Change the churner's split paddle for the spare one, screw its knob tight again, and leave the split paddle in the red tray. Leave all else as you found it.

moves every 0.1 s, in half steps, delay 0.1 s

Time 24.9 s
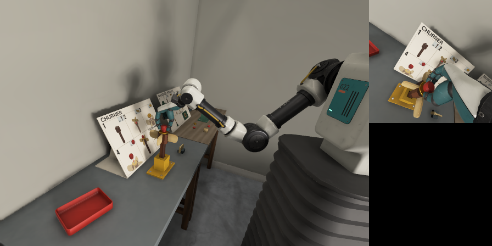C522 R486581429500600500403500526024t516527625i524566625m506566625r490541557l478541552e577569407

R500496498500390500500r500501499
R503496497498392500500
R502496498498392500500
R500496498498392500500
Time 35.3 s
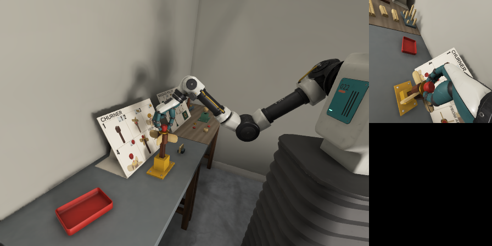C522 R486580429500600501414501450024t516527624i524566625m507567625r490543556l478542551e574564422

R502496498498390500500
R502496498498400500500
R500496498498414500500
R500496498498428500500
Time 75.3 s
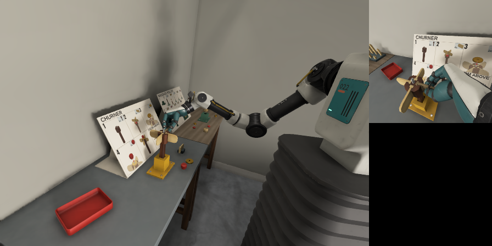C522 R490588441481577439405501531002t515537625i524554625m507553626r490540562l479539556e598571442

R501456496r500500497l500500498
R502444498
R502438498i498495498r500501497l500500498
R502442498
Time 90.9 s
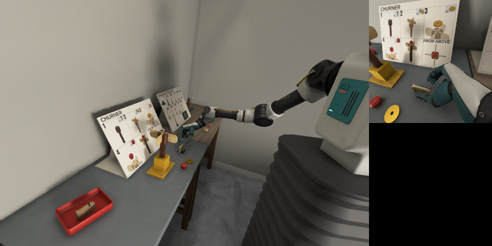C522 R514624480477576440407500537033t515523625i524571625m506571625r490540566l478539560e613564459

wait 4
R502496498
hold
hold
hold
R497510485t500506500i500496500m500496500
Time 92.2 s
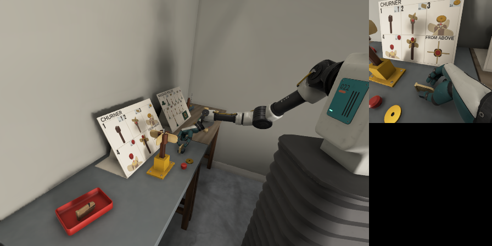C522 R512629476477577440407500537023t515529625i524566625m506567625r490540566l478539560e610566456

R501500494t500502499i500499500m500499500r500501500l501500500
Rt500505498i500497499m500497499r500500499l500500499
Rt500502500i500496500m500496500r500500501l500500501
Rt500501501
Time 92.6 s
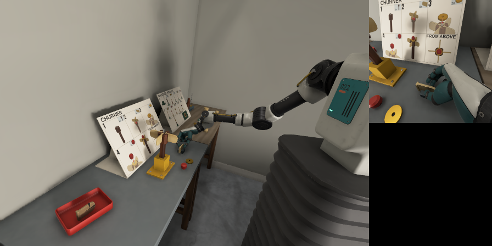C522 R512629475477577440407500537014t515534623i524563625m506563625r490540566l479539560e610566455

Ri500497501m500497501
Rt500502500i500496500m500496500
Rt500504500i500495500m500495500
Ri500494500m500495500
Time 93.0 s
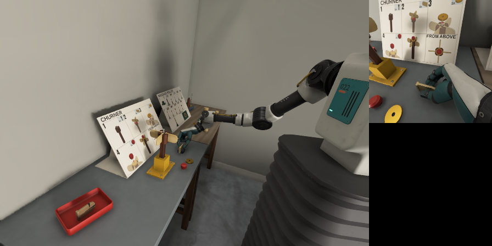C522 R512629475477577440407500537008t515535624i524558625m506559625r490540566l479539560e610566455

Rt500503500i500495500m500495500
Rt500504500i500494500m500495500
Rt500499500i500499500m500495500
Rt500504499i499498499m500499499r500500499l500500499
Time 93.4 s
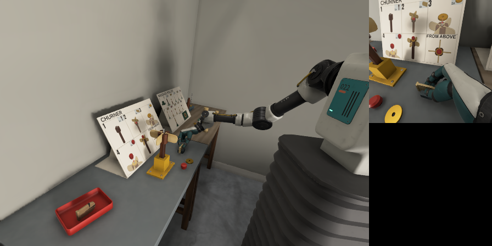C522 R512629475476577440407500537004t515536625i524554626m506554626r490540566l479539560e610566455

Rt501509497i499496498m500498498r500500498l500500498
Rt501514495i499494497m500497497r500500497l501500497
Rt501512496m499495498r500500497
R500488498t501512496m499495498r500500497l501501497
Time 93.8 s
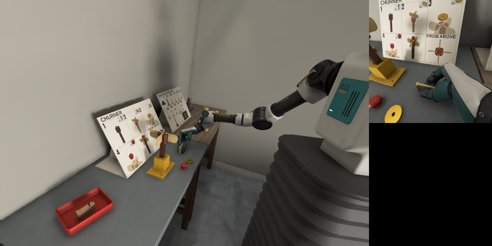C522 R512629475477577440407500537002t515538624i524554625m506555625r490540563l479539557e610566455

R500476498r500500497
R500466498i498494498r500500497l500500498
R502462498r500500497l500500498
R502460498
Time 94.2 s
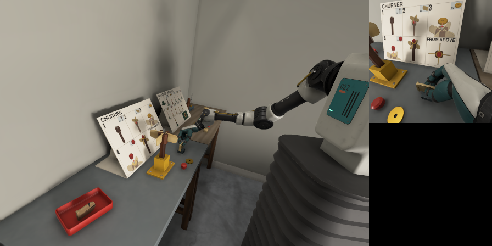C522 R512623476477577440407500537002t515538624i524554625m506555625r490540559l479540554e613565457

R501462496500498502500r500501497l500501498
R501474496
R501490496500500500500
Rr500501499l500501499
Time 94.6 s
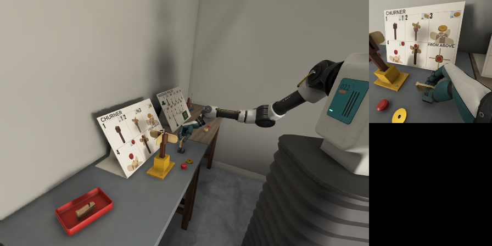C522 R512619475476577440407500537002t515538624i524554625m506555625r490541557l479540552e616564459

R500496498
R501492496
R498478491r499501499l500501499
R491460484
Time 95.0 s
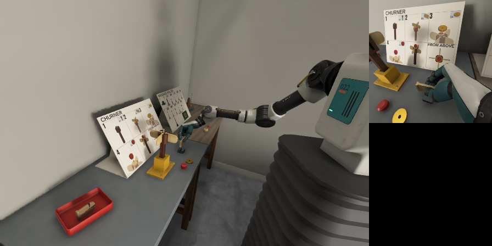C522 R512618475476577440407500537002t515538624i524554625m506555625r490542556l478542551e616564459

R487436476
R484418470
R481406465
R477402464500500502500
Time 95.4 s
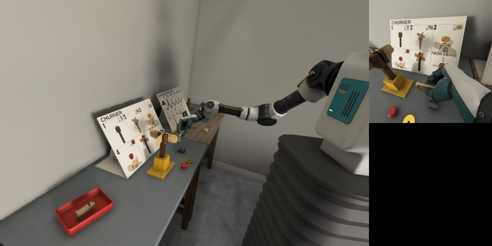C522 R508603470476577440407500537002t515538624i524554625m506555625r490542556l478542551e619562462

R476400462
R474402459
R473408455502498500500
R469414448
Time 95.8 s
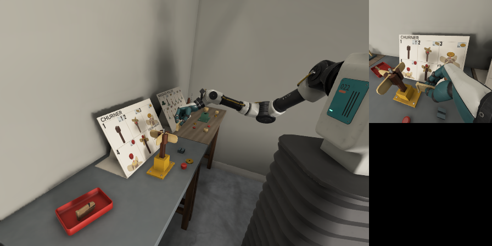C522 R502581460476577441407498536002t515538624i524554625m506555625r490542556l478542551e616560463

R464432441
R460452433500500502500
R456474430
R459492435
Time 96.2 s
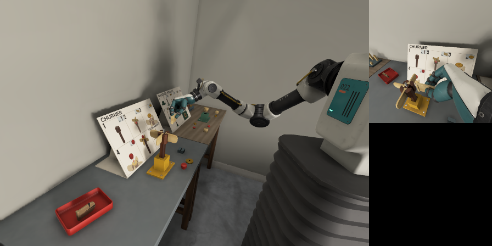C522 R495573449475577441407498536002t515538624i524554625m506555625r490542556l478542551e604566453

R470508450
R483518467
R494522482
R500518492
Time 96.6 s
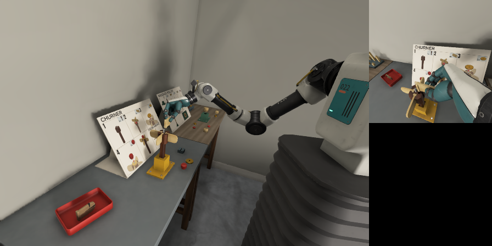C522 R490577441475577441407498536002t515538624i524554625m506555625r490542556l478542551e598570444

R503510497
hold
hold
R501496496
hold
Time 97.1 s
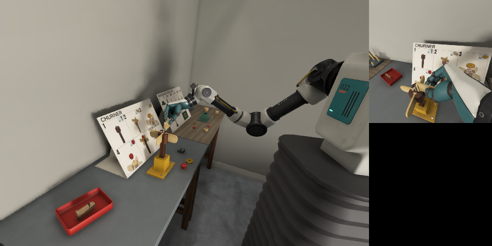C522 R490578441475577441407498536002t515538624i524554625m506555625r490542556l478542551e599571443

hold
R500498498m500494497r500501500
R500500498
R501502496
R503504497
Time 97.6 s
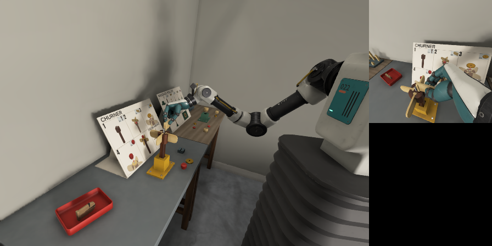C522 R490578441475577441407498536002t515538624i524554625m506554625r490543556l478542551e599571443

R503504497
R502504498
hold
hold
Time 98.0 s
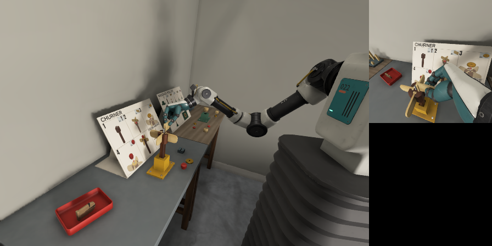C522 R490580441475577441407498536002t515538624i524554625m507554625r490543556l478542551e599571443

hold
R501510496
R501524496
R500530498
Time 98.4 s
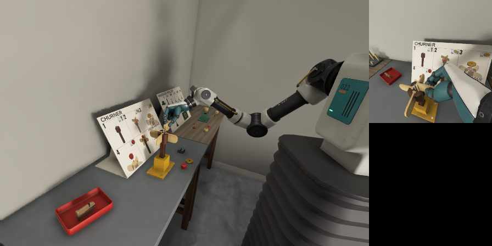C522 R490584441475577441407498536002t515538624i524554625m507554625r490543556l478542551e600572442

R502528498
R502526498
R502522498t501509498i499496499m499496498
Rt500503499i500499499m500499499
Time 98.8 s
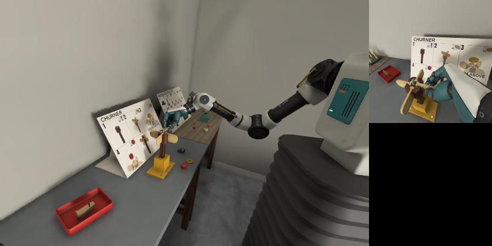C522 R490589441475577441407498536002t515538624i524554626m506554625r490543556l478542551e601573441

Rt500499500i500501500m500501500
R501498496t500497500i500503500m500503500
Rt500495500i500505500m500505500
Rt500491500i500509500m500509500r500498503l501498503
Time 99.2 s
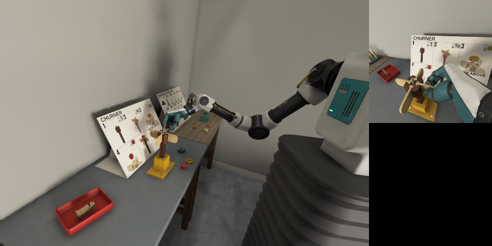C522 R490590441475577441407498536008t515534624i524557625m506558625r490543556l478542551e601573440

Rt500494500m500507500r500499503l501497504
Rt500497500r500498506l500499504
Rr500499504l500499502
Rl500500502
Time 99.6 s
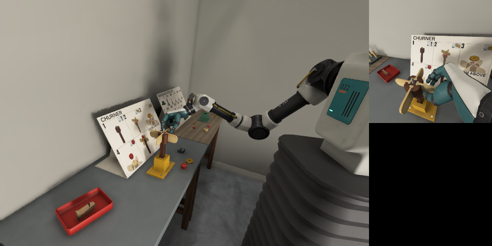C522 R490590441475577441407498536021t515529624i524565626m506565625r490541562l478540555e601573440

R502496498r500500502
Rr500500502l501500502
Rr500500502
Rr500500502l500500502
Rl500500502
R500494498t500494500i500506500m500506500
R500486498
R500474498
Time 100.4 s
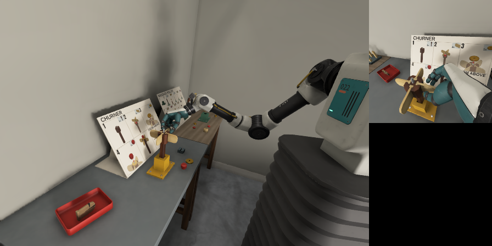C522 R490589441475577441407498536028t515526624i524568626m506568625r490541565l478539559e601573441

R503460497
R503452497
R502454498
R500464498
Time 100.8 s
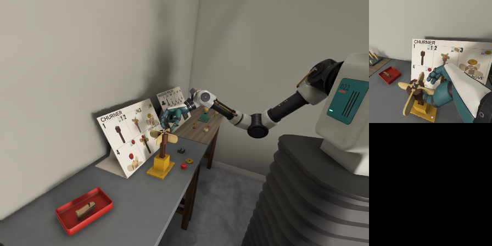C522 R490582441475577441407498536033t515523624i524571626m506571625r490541565l478539559e599571443

R501478496
hold
hold
hold
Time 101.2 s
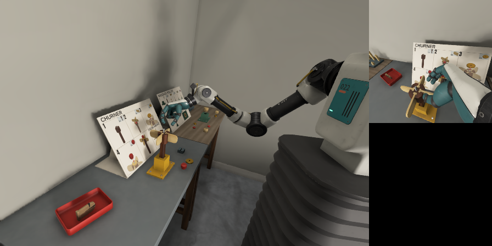C522 R490578441475577441407498536033t515523624i524571626m506571625r490541565l478539559e599571443

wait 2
Rt500496501i499505501m500496498
Rt500486502i497517502m499483487
Rt500474500i494527500m499474468
Rt500472498i493527497m500479459
Rt501479497i495517496m501491470
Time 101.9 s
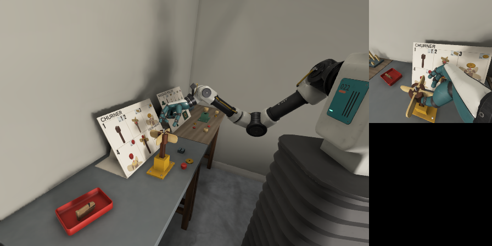C522 R490578441475577441407498536053t515503626i519594627m505547600r490541565l478539559e599571443

Rm501500484
Rm500501493
Rt500499500m500500496
hold
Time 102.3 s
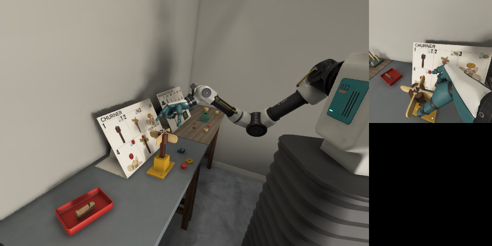C522 R490578441475577441407498536072t516488623i516606624m506544576r490541565l478539559e599571443

Rm500500499
R510494500502498500500t499511501i499484501
R525492506506496499500t499514501i499483499
R546492513513494497500t500514501i500486495
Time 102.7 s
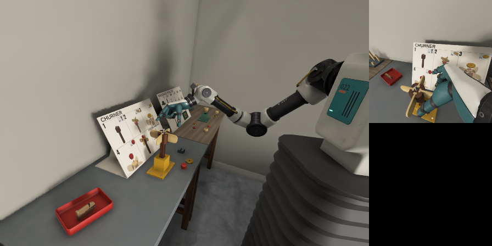C522 R491578441476577441407498535062t515493624i515595625m506544574r490541566l478539559e601570445

R567494520522490495500i501487483
R579508522528486494500i501490485
R584532519532482493500t500500497i500497492
R573562515535480492500t500505493i500500498
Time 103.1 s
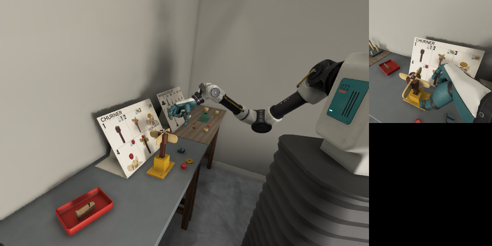C522 R505580446483587454404495528042t515504625i516578609m506544574r490541566l478539559e615568455

R552586506532480493500t501511484
R537602500532482493500t501510491i500498499
R530608497530484493500t500503502i501495498m500500498r500500499l501500499
R526610496530484493500t499497503i500500499m501500500r500500501l501500500
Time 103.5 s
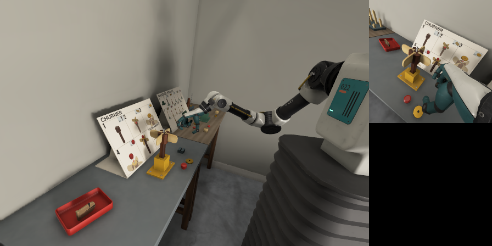C522 R516599449492596474401495513030t516515613i516577608m506544574r490541565l478539559e622574448

R523608497530484495500t500501492i500502500m500500501
R523608497528486494500t499500496i500500501m500500501r500499500
R521602497526488494500t499498497i500501500r500499500
R517586496519490496500t499499500i500499500
